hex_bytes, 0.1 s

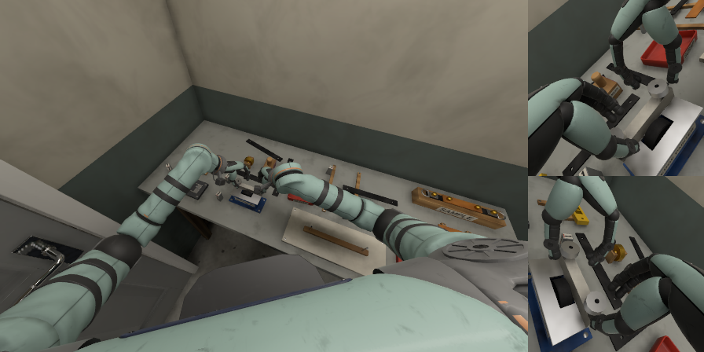R -4 548 348, -25 97 -5, -18 0 98, 36, tips 14 13 105, 18 61 105, 3 62 105. L -77 548 364, 19 97 -17, -66 0 -75, 34, tips 12 -15 105, 18 -62 106, 3 -61 105. Base. Head -11 53. Camera 644, 1 81 58, 100 -1 0

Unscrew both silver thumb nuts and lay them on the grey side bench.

8287BE80C7CF7F78BB9D08008008008008008008008008007D58377F67C48048B69A78008008008008008008008008007FF7F97FE800800
